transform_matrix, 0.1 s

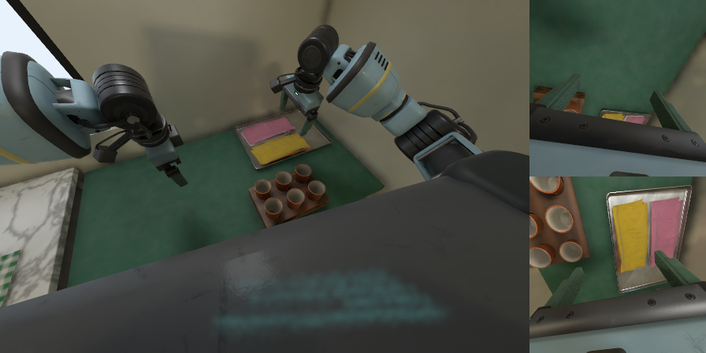R 549 -249 255, 21 6 -98, 94 25 22, 110. L 465 119 255, 22 5 -97, 94 24 23, 110. Base. Camera 114 -21 608, 56 -17 -81, -29 -96 0
right matrix: -0.257 0.943 0.214 0.549 0.966 0.251 0.056 -0.249 -0.001 0.221 -0.975 0.255; gripper: 0.110
left matrix: -0.244 0.945 0.219 0.465 0.970 0.238 0.054 0.119 -0.001 0.225 -0.974 0.255; gripper: 0.110
base: 0.000 0.000 0.000

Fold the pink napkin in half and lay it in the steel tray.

done
